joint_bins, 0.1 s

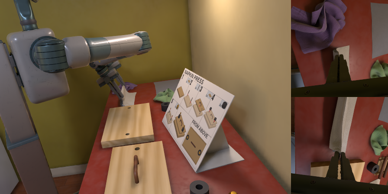R joints 86 -7 -108 111 -112 97 -118, 448 87 82, 35 -21 -91, 78 -47 41, 7. L joints 72 64 -89 121 63 -61 122, 572 294 82, 35 -20 -92, 79 -46 40, 2. Torso joints 753. Base. Camera -78 -1125 565, 47 81 -36, 83 -54 -14

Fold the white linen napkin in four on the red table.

126 123 124 126 126 131 133 13 123 132 128 131 120 135 131 0 128 128 128 128
